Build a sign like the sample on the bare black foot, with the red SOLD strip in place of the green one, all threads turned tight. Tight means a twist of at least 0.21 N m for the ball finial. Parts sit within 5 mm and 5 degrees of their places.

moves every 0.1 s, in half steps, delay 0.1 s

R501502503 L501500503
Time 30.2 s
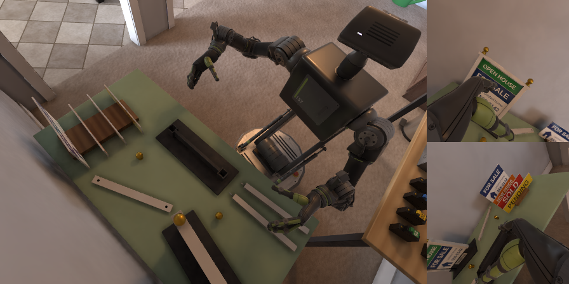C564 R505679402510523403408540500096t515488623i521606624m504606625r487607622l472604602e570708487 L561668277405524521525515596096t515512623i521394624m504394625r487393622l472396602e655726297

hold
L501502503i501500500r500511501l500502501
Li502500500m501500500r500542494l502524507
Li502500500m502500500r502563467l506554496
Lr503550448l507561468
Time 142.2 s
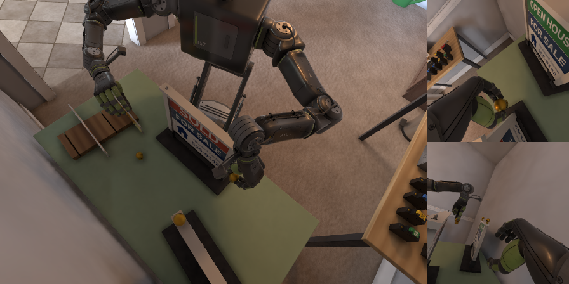C564 R442662352556558441512424437050t515514624i521580626m504579625r487580622l473582610e396662468 L532662299473594520424466556022t515474624i524436626m506437625r490458557l478458552e592629337

L500412562502440501500i499503499e496380528
L506422574502442501500t501489497i499504499m500505498e502394537
L509438578500448500500t501486497i499506499m500507498e508412539
L509462573500456500500t501486497e509432537
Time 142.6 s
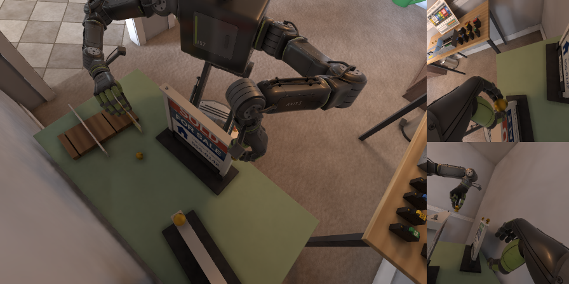C564 R442662352556558441512424437050t515514624i521580626m504579625r487580622l473582610e396662468 L531643311467594507408466518023t515474624i523436625m506437625r490457556l478458551e592604343

L507490558502468501500e511450531
L506514538502482501500t500488497e507466522
L504522519502492501500t500491498i500505498m500506497e503478514
L502520508t500492499m500506498e499486509
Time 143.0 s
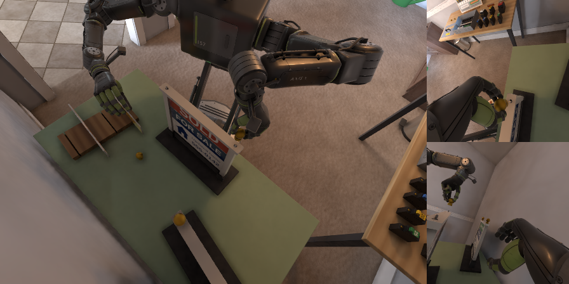C564 R442662353556558441512424437050t515514624i521580626m504579625r487580622l473582610e396662468 L533640323466594498406466495022t515474624i523436626m506437626r490457556l478458551e595593349

L501512503t500493499i500504499m500505498e497492505
Li499503499
hold
Lt500494499i499502500m500504499
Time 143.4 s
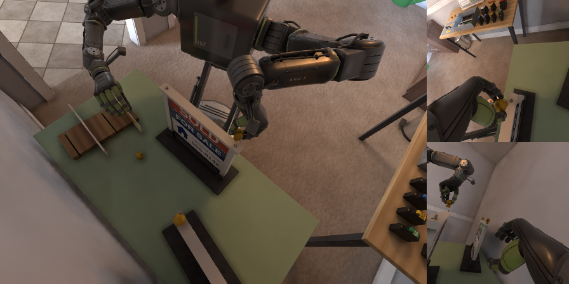C564 R442662352556558441512424437050t515514624i521580626m504579625r487580622l473582610e396662468 L533643324466594498406466494023t515475624i524436625m506437625r490457556l478458551e595592350

L503502502l501500501
Lm500503499r500500501
L502502501500498500500t500495499r500501501
Lt500496499i500502499r500501502l500501502
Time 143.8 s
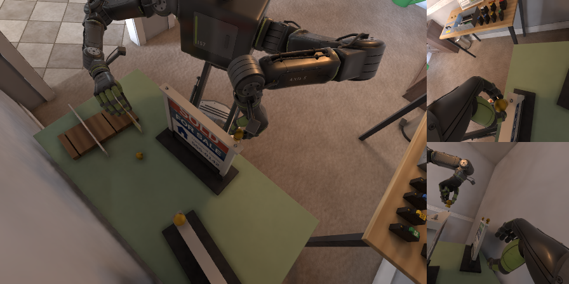C564 R442662352556558441512424437050t515514624i521580626m504579625r487580622l473582610e396662468 L533643324466594498406466494023t515475625i524436626m507437626r490457557l478458551e595592350

Lt500497499i500501499r500501502
L503502499t500498500m500502499r500501503l501501503
L502504497t501495499i500502500m500503499e497490505
L503506492502500501500t501490498i499503499m500504498l501500501e494488506
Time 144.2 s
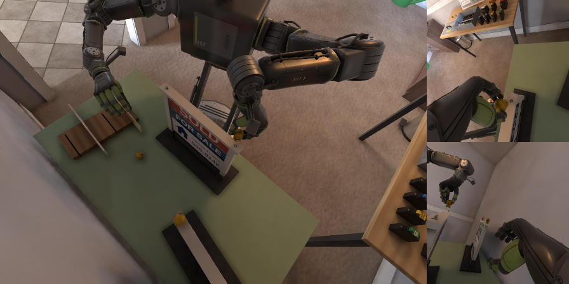C564 R442662352556558441512424437050t515514624i521580626m504579625r487580622l473582610e396662468 L533643324466594498406466493024t514476624i524436625m507437626r490458559l478459554e595592350

L502508487503500502500t501489497r500499498l500499498e493492503
L503510485503500502500t501489498i499504499m499505498e493494500
L502512489i500505499m499506498r500499497e493492503
L502512494t501487497i499507498m499508497r499499498l500500498e495492504
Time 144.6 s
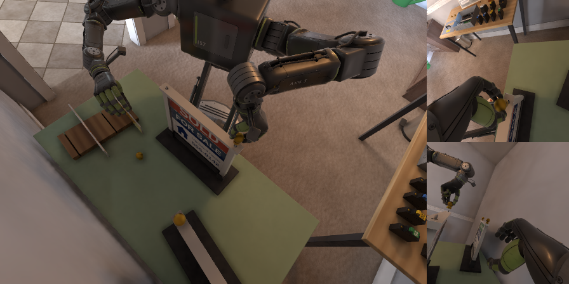C564 R442662352556558441512424437050t515514624i521580626m504579625r487580622l473582610e396662468 L533644321465594500406465492023t515474624i523436625m507437625r490458559l479459553e594590350

L503512499t501488497r499499498e495492504
L502512501t500490498i499505499m500506498e495492504
L502512501t500491498l500499499
L502510501i500504499m500505498
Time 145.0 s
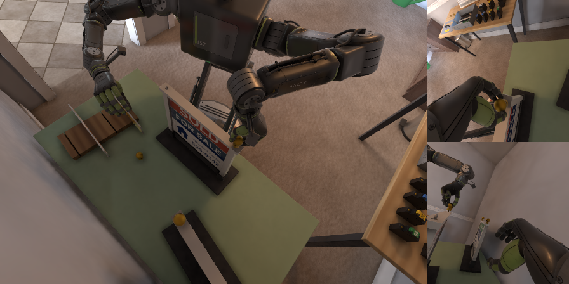C564 R442662352556558441512424437050t515514624i521580626m504579625r487580622l473582610e396662468 L533647320465594500407465492022t515474624i524436625m506438625r490457556l478459551e593589351

L503508502t500492498
Lt500493498l501500501
Lt500494499i499503500m500504499r500501501l501501501
Lt501492499m500505499
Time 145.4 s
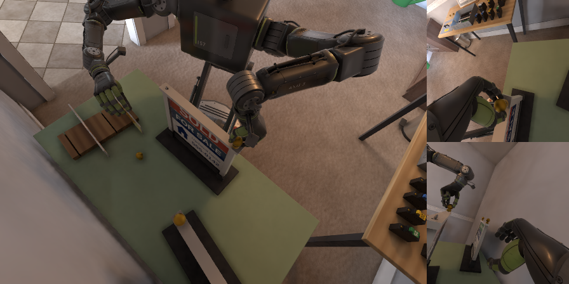C564 R442662352556558441512424437050t515514624i521580626m504579625r487580622l473582610e396662468 L533648320465594500407465492023t515475624i524437625m506438625r490457556l478458551e593589351

Lt501489498i499504499m500505498
Lt501491498r500499499
Ri500501500 L502504501t500492498i500503499m500504498
Rt500494501i501507501m500504501r500494498l500499500
Rt500485501i501513501m500513501r501477488l502483497
Rt500478499i502521499m501521500r502462465l505466484
Rt500481498i502519498m502522499r502470454l506462463
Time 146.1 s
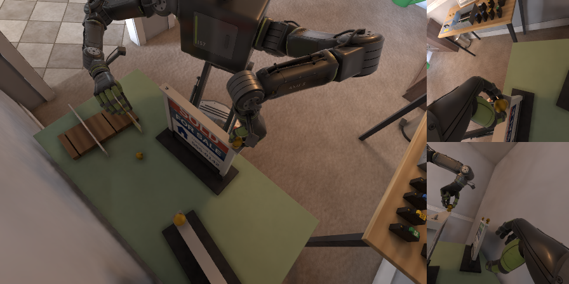C564 R442662352556558441512424437071t515503626i522590627m504588626r488563614l474570608e396662468 L533648320465594500407465492023t515475624i524437625m506438625r490457557l479459552e593589351

Rt500488498r501486461l503476456
Rl501492471
Rr501500493
Rl501500498
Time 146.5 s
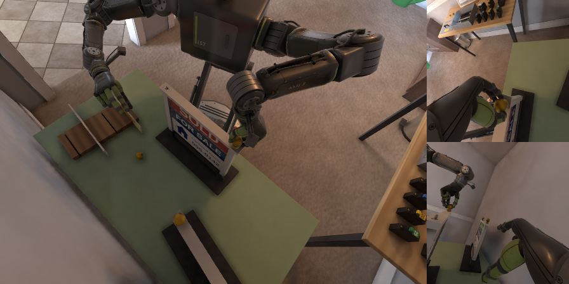C564 R442662352556558441512424437096t515488623i524604625m506606625r489540568l478538563e396662468 L533648320465594500407465492023t515475624i524437625m506438625r490457557l479459552e593589351

Rr500500498l501500498
Rr500500499
hold
Rl500501499
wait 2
Rl500500499
Rt500504501i500498500m500498500
R500506500498498503500t500510501i500488500m500488500
R501514498499494509500t500509501i500489500m500488500
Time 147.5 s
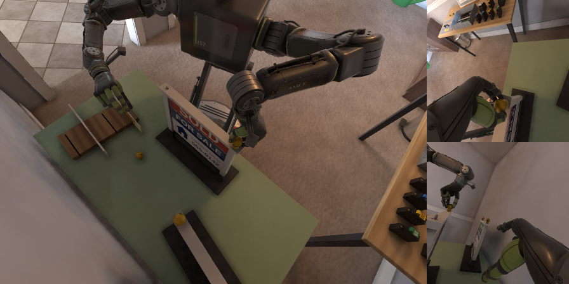C564 R442662352556558441512424437096t515490624i523601626m506605625r490540566l479539560e396662468 L533648320465594500407465492023t515475624i524437625m506438625r490457557l479459552e593589351

R502530494498488521500t500507500m500495500
R501544488496480531500t500503500i500502499m500499500
R498556484498472539500t500510501i500498501m500495500r500500499l500501499
R498564482499466545500t500503500i500499500m500499500r500501500l500501500
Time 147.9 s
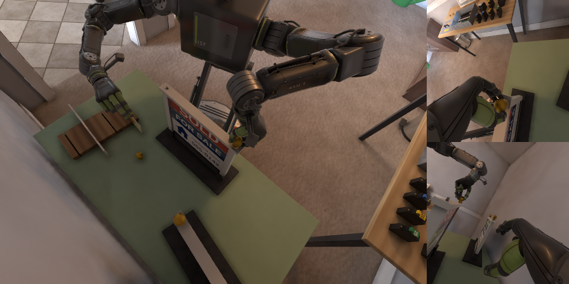C564 R442670351552566446533426441080t515499624i523593625m506596625r490540566l479539560e396665464 L533648320465594500407465492023t515475624i524437625m506438625r490457557l479459552e593590351

R499568483501462549500i500499500m500498500r500501500
R501568484503462550500t500497500r500500501e499496430
R499564483506462549500l501499500
R501562484507462548500t500499500
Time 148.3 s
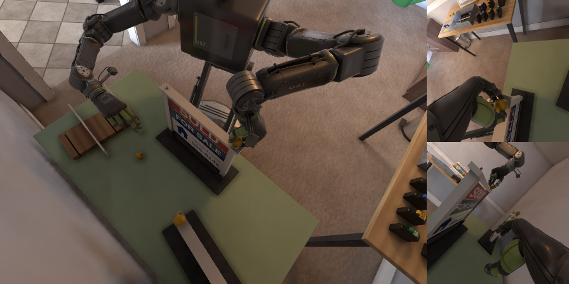C564 R441685347538583460571446455076t515502624i523592625m506593625r490540566l478540560e397668450 L533648320465594500407465492023t515475624i524437625m506438625r490457557l479459552e593590351

R501560484508460549500 Lt501491499
R501558484510460550500
R503558485511462548500
R504558486514462548500r500500499 Lt501492498i499503499
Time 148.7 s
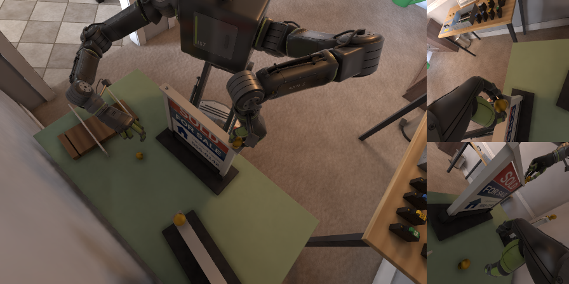C564 R440698344515595474595479478076t515501624i523592625m506593625r490540567l479539560e399666433 L533648320465594500407465492023t515475625i524437625m506438625r490457557l479459552e593590351

R503556485514464548500 Lt501494499r500501500
R504556483517464547500 Lt501495499i499502499m500503499r500501501l500500501
R504558486516468544500 Lt501494499r500501502l500500502
R505558489516472542500e538484436 Lt501492499i500503500
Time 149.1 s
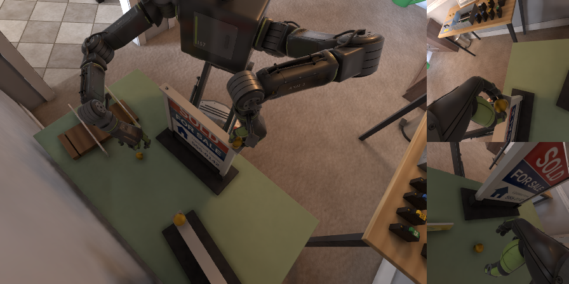C564 R440711341486598487599514506076t515501624i523592625m506593625r490540566l479539560e406664417 L533648320465594500407465492023t515476624i523437625m506438625r490458557l478459552e593590351

R503556492512478532500 L501502503t501490498m500504499l501500500
R502548494507484522500 Lr500499499
R503538499504492512500 Lt501493499i499503499
R502526501 Lt501495499i499502499m500503499
